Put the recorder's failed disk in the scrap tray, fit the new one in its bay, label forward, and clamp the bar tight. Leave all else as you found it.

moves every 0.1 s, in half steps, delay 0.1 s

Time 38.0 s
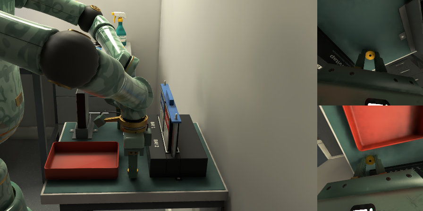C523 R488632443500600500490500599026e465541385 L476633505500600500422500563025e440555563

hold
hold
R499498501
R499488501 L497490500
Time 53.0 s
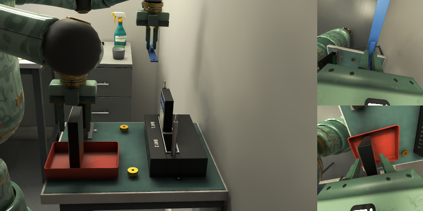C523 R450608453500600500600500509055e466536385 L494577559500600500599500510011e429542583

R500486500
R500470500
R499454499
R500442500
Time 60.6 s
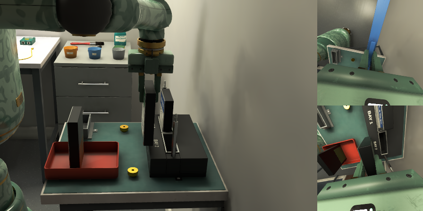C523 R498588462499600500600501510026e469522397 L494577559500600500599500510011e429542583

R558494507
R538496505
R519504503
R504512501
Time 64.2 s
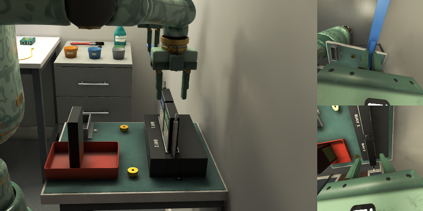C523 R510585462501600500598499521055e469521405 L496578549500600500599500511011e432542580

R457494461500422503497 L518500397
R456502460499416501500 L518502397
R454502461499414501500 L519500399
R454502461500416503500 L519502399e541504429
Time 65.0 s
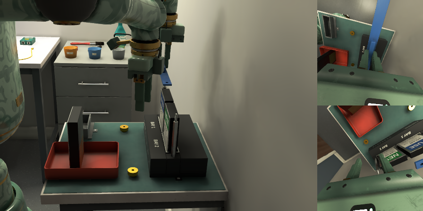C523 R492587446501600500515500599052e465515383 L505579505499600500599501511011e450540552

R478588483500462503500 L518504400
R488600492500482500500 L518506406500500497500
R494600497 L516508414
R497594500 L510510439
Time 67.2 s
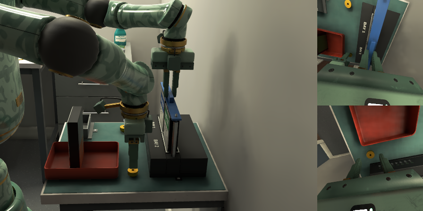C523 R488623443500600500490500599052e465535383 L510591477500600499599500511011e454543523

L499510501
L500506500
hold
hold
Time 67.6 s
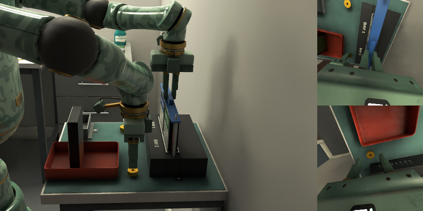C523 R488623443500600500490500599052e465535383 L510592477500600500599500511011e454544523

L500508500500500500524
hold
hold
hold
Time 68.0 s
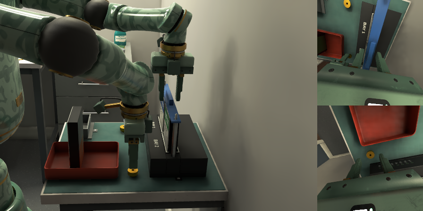C523 R489623443500600500490500599052e465536383 L510593477500600500599500511035e454544522

R497498500 L497494500
L497484500
L500472500
L500460500
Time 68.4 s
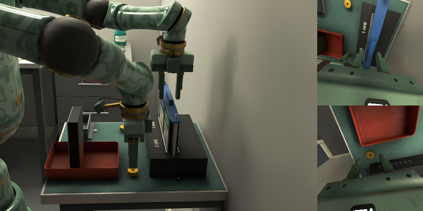C523 R488623443500600500490500599052e465535383 L510591477500600500599500511035e454544523

L497452500500496500500
L488456510500476500500
L474470522500450500503
L463486531500428500500
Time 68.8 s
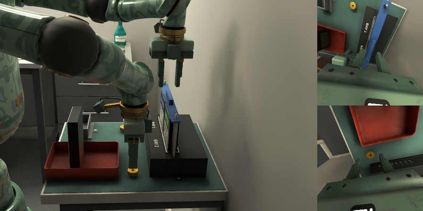C523 R488623443500600500490500599052e465535383 L508583479500600500597500522035e455539525

L456496536500416500500
L454502536500410500500
L454502536500408500505e489490566
L454502536499408501500
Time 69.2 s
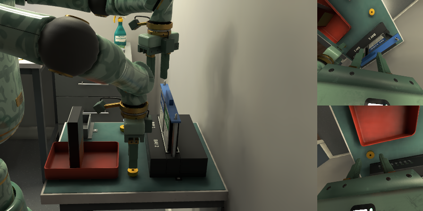C523 R488623443500600500490500599052e465535383 L499582486501600500567499574043e454537540

L452504538499408501500
L452504538500408500500
L454502539500408500504
L455502537500408500500e478478553
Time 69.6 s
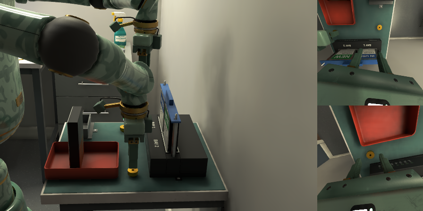C523 R488623443500600500490500599052e465535383 L490582494501600500506500600047e451533553

L454504536500410500500
L454514536500410500500
L456530536499412501503
L466562528499432501500
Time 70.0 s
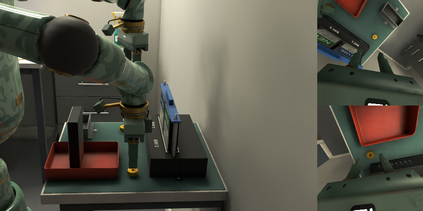C523 R488623443500600500490500599052e465535383 L480585502501600500443500582050e446528564

L475592518500458500500e484554518
L488606508500480500500
L494608503
L497604500
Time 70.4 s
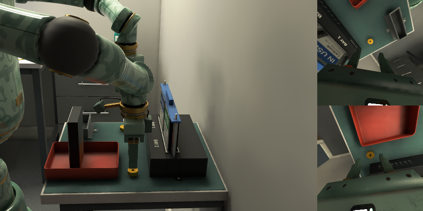C523 R488623443500600500490500599052e465535383 L476604505500600500422500563050e442537568

L499594499
L500570500
L500544500
L499520499
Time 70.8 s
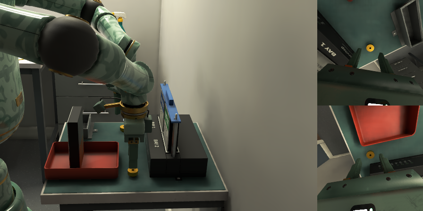C523 R488623443500600500490500599052e465535383 L476622505499600500422500563050e441549566

L500506500
hold
L500500500
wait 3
R499516501500500500493 L497514500500500500495
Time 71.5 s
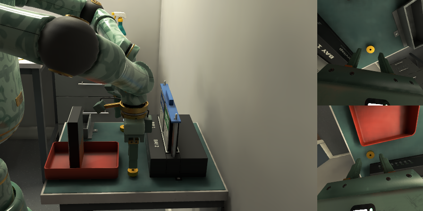C523 R488623443500600500490500599052e465535383 L476624505500600500422500563050e440551565

R499530501 L497530500
R499536501 L497536500
R500530500 L500530500
R500524500 L499524499
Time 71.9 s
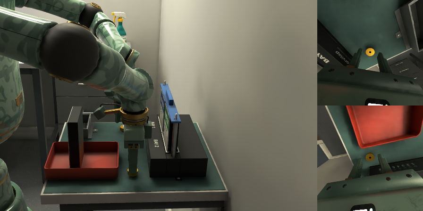C523 R488628443500600500490500599045e465539385 L476629505500600500422500563045e440554564

R499516499 L499516499
R497508500 L499508499
L500502500
hold
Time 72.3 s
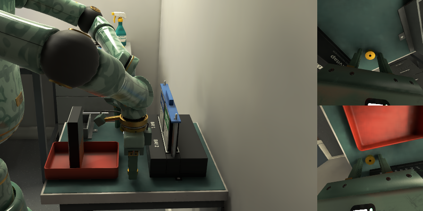C523 R488632443500600500490500599045e465541385 L476633505500600500422500563045e439556563

R500500500500500500492 L499500501500500500492
hold
hold
hold
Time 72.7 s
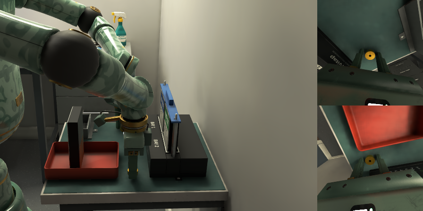C523 R488632443500600500490500599037e465541386 L476633505500600500422500563037e439556563

R499500499500500500463 L500500500500500500463
hold
hold
hold
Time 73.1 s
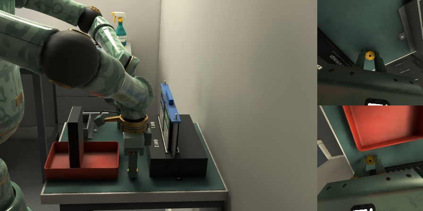C523 R488632443500600500490500599026e465541386 L476633505500600500422500563025e439556563

R500498500 L499498499
R500488500 L499488499
R500474500 L500472500
R500452500 L500450500
R500432500 L500428500
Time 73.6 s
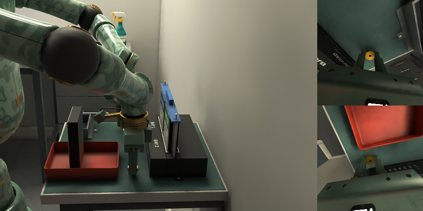C523 R488629443500600500490500599026e465540385 L476629505500600500422500563025e439555564

R500418500 L500410500
R499408501 L500400500
R500402500 L499396499
R499402499e495450485 L500396500
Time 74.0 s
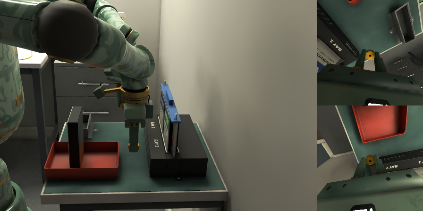C523 R488611443500600500490500599026e466529381 L476610505500600500423500563025e441544567

R500404500 L503396500500498500500
R504406501500502500500 L511396499
R520408502500508500500 L531406504501494501500
R536416503499516501500 L554422506501490501500
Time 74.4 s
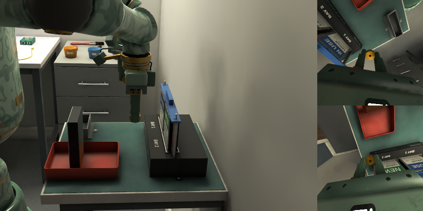C523 R489590443500600500491500600026e464518378 L477588505500600500422501562025e443530569

R560436506499524501500 L577448508500486500500e518478471
R580460508499530499500 L593472511499484499500
R584480509500532497500 L594492513500484500500
R577494508500532497500 L585500510501486499500
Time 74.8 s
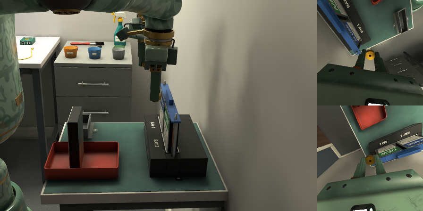C523 R503578445499600500509500600026e465511383 L494579507499600499416499554025e447524563

R555500505500524497500 L563502506501490496500
R534502501500514497500 L540500504501492496500
R516502501499506499500 L519500503
R506500500500502500500
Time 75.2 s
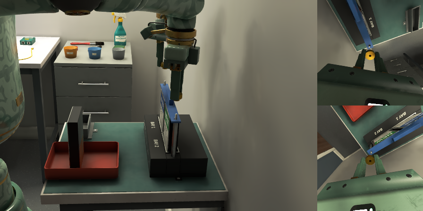C523 R513578446500600500524500597026e467513391 L507579508500600500412500547025e451524555

hold
R500500500 L500500500
hold
hold
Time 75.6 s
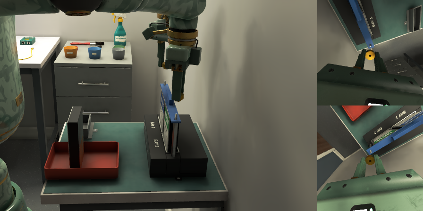C523 R514578446500600500525500597026e467513392 L507579509500600500412500547025e451524554

hold
R497502500 L497502497
R497508500 L497508497
R499520501 L496520496
R499528501 L497530494
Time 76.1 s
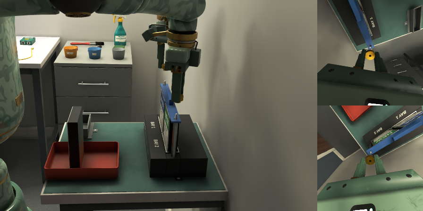C523 R514580446500600500525500597026e467514392 L507581508500600500412500547025e451525554

R499530501 L497532497
R497526500 L499526499
R497522500 L500520500
R497518500 L500518500
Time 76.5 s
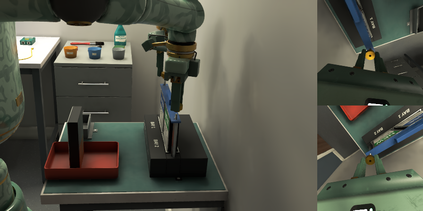C523 R514586446500600500525500597026e468517392 L507587508500600500412500547025e451529554

R500516500 L497516500
R500512500 L497512500
R497510500 L499510501
R497508500 L500508500
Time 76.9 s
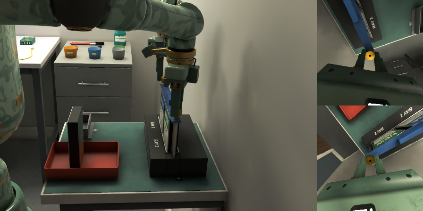C523 R514589446500600500525500597026e468519392 L507591508500600500412500547025e451531553

L499506499
hold
hold
R497502500500548500500 L499502499499544501500
R497502500500596500500 L499502499499588501500
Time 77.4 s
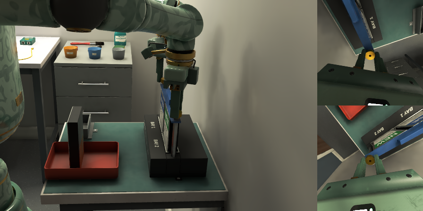C523 R514590446500600500525500597026e468520392 L507591508500600500412500547025e451531553

R497502500500616500500 L499502499499606501500
R499502499500620500500 L499502499500606503500
R499502499499620499500 L499502499500606503500
R497502500499620499500 L499502499501608501500
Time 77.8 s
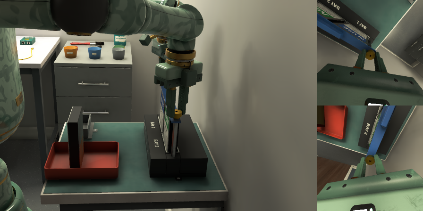C523 R514590446500600500585500553026e468521392 L507591508500600500462500593025e450535553

R496502499500618500500 L499502499501608501500
R496502499501618499500 L499502499500608503500
R496502499500618500500 L499502499500608503500
R496502499500620500500 L497502497500608500500
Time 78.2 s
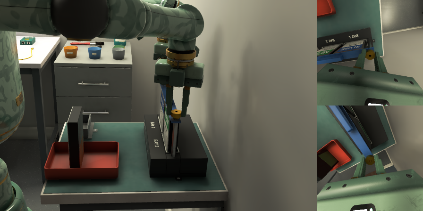C523 R514590446500600500595500469026e468524392 L507591508500600500539500592025e450539553

R494502500500620500500e500522497 L497502497500608500500
R494502500500618500500 L497502497500608503500
R493502499500618500500 L497502497500608503500
R494502500500618500500 L497502497499608501500e498526490
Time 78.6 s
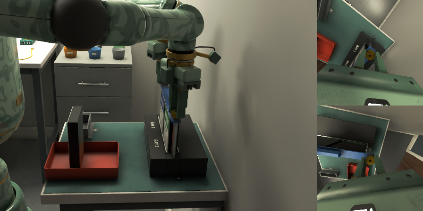C523 R514590446500600500538500407026e468527391 L507591508500600500592500538025e450543552

R493502502500620500500 L497502497499608501500
R493502502500620500500 L496502496500608503500
R493500502501618501500 L496502496500608503500
R493500502501618501500 L496502496499608504500
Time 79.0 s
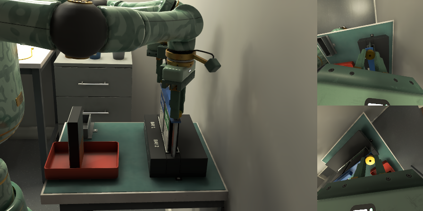C523 R514590446501600500454500411026e468530390 L507591508501600500592499462025e449547550

R494500503501620501500 L496502496499608504500
R493500505501620499500 L496502496500608503500
R493500505501618499500 L496502496500608503500
R496500504503618500500 L496502496500608503500
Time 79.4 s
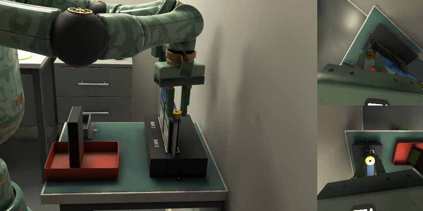C523 R514590445500600499402500478026e467534391 L507591508501600500539500408025e448550549

R496500504503618500500 L496502496500608503500e496522483
R496500504501612499500 L496502496500602503500
R496500504501582499500 L496502496500576503500
R496500504501538499510 L496502496499538501510
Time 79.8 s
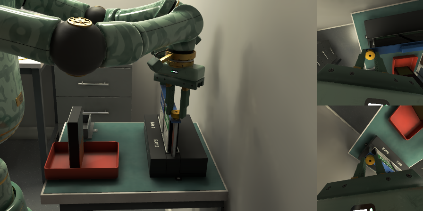C523 R514590445500600499419500559026e467538391 L507591508501600500464500407025e448554546

R496500504501470499500 L496502496499478501500
R499500501500412500500 L499500499500424500500
R500498500501384501500e503488500 L499498501501400499500
R500498500501380501500 L499498501501394499500
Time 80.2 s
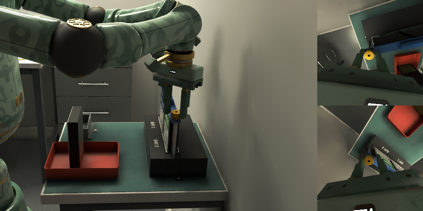C523 R513591446500600499412500547036e467538391 L507592508500600500473500404035e448553546

R500498500500378500500 L500498500501394499500
R500498500500378500500 L500498500500394500500
R499498499500378500500 L499498501499394499500
R499498499500378500500 L499498501500394497500
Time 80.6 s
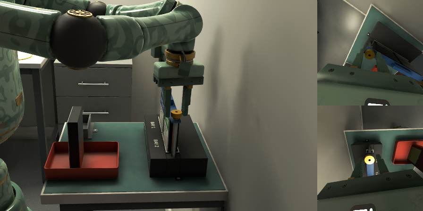C523 R514591446500600500408500460036e467534391 L507592508500600500549500413035e449550548

R499498499500378500500 L499498499501394499500
R500498500500380500500 L499498499500394500500e503488503
R500498500500378500500 L499500501500394500500
R499500501500378503500 L499498501501394499500
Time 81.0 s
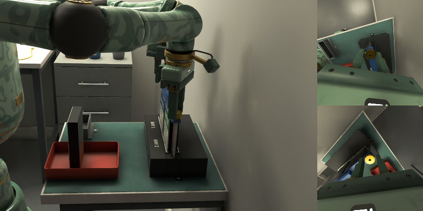C523 R514590446500600500474500404036e468530391 L507592508500600500596500473035e449546550

R497498500500378503500 L499498501501394499500
R499498499500378500500 L499498499500394497500
R499498499500378500500 L500498500500394497500
R499500499500378500500 L500498500500394500500
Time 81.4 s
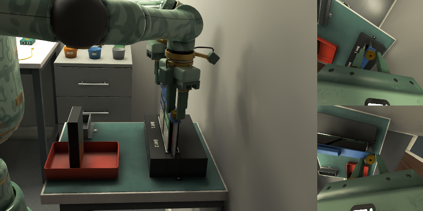C523 R514590446500600500559500419036e468526391 L507592508500600500588500548035e450543552

R500500500501378501500 L499498501500394500500
R500498500501378501500 L499498499499394499500
R499498501499378501500 L500498500500394497500
R499498501500378500500 L499498501501394499500
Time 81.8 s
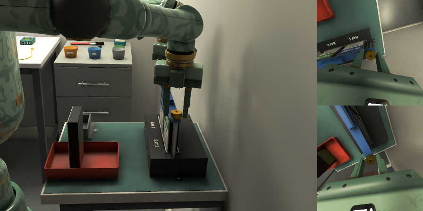C523 R514591446500600500600500496036e468523391 L507592508500600500528500596035e450539553

R499498499500378500500 L499498501500394500500
R499500499500378500500 L500498500499394499500
R500498500499378501500 L499498499500394497500
R500498500499386501500 L499498499500400497500
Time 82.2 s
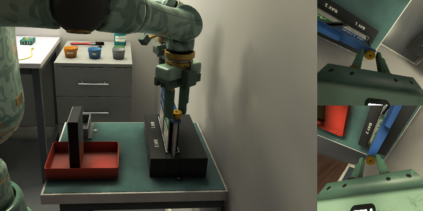C523 R514590446501600500565500576036e468520392 L507592508500600500452500588035e451534553

R499498499501418501500 L499500501500426500500
R499500499501460501465 L500498500500464500465
R499500499500530500500e501510499 L499498499500524500500
R499498501499590499500 L499500499500578500500
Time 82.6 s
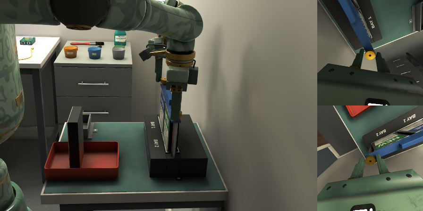C523 R514590446500600500511500599031e468519393 L507592508500600500414500551035e451531553

R497498500499618499500 L497500500499602501500
R497498500500622500500 L499498499499606501500
R499500499500622500500 L497500500501606501500
R499500499500622500500 L499500499501606501500
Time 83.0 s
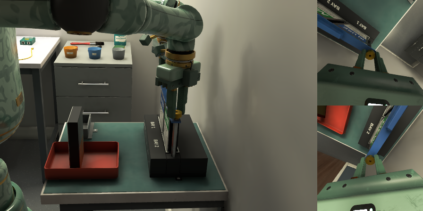C523 R514590446500600500576500565026e468521392 L507591508500600499463501593025e450535553

R496498499500622500500 L499500499501606501500
R496498499499622499500 L499500499500606503500
R496498499499622499500 L499500499500606503500
R496498499499622499500 L497500497500606500500
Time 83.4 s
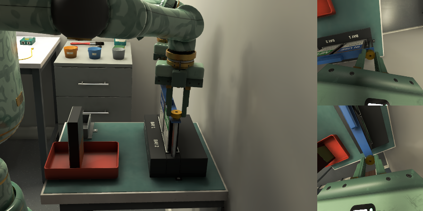C523 R514590446500600500598500481026e468523392 L507591508500600500539500592025e450539553

R494498500500622500500 L497500497500606500500e497526494
R494498500500622500500 L497500497499606501500
R494498500499622499500 L497500497499606501500
R494498500499622499500e499522499 L497500497499606501500
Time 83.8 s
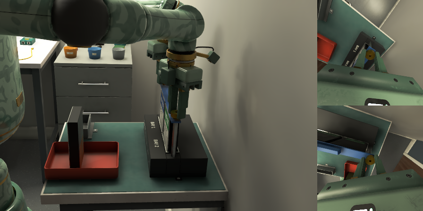C523 R514590446500600500546500411026e468526391 L507591508500600500593500538025e450543552

R493498502500622500500 L497500497500606503500
R493498502500622500500 L496500496500606503500
R493498502500622500500 L496500496500606503500
R493498502500622500500 L496500496499606504500
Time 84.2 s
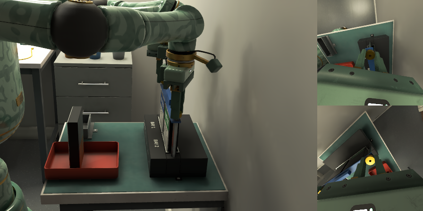C523 R514591446500600500459500409026e468530391 L507591508501600500592499462025e449547550

R494498503501622499500 L496500496499608504500
R494498503501620499500 L496500496500608503500
R494498503501622499500 L496500496500606503500e498522485
R496498504501622499500 L496500496500606503500
